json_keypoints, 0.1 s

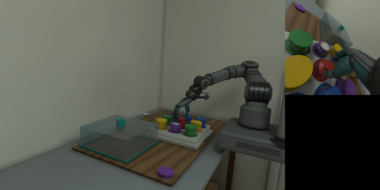R 389 86 104, 0 0 -100, 67 74 0, 29, tips 13 17 105, 18 58 105, 3 58 106. Base. Camera -6 1125 420, 52 -84 -18, -85 -53 4
{"arm": {"points": [388.9, 85.5, 224.4, 372.6, 67.4, 104.4, 405.4, 103.6, 104.5], "thumb": [12.7, 16.7, 105.0], "index": [17.8, 58.4, 105.4], "middle": [3.1, 58.0, 105.7]}, "base": [0.0, 0.0, 0.000]}

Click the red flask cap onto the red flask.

{"arm": {"points": [388.8, 85.5, 225.4, 378.1, 73.7, 105.4, 399.6, 97.4, 105.4], "thumb": [13.7, 28.1, 102.1], "index": [17.9, 51.2, 103.4], "middle": [3.5, 53.8, 104.1]}, "base": [-0.1, 0.0, 0.000]}
